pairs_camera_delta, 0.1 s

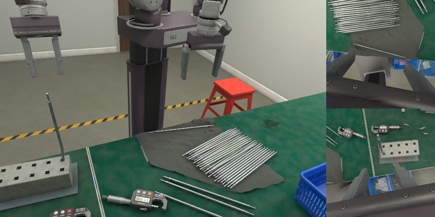R -325 -104 623, 11 97 21, -89 19 -41, 56. L 129 -122 782, -6 83 55, -95 11 -28, 110. Camera 1358, 6 -83 -55

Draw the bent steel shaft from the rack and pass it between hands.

R: position x=+1 y=+15 z=-11 rotation rx=-3.9 ry=+2.6 rz=-0.7 | L: position x=-5 y=+3 z=+0 rotation rx=-0.6 ry=+0.4 rz=+0.7
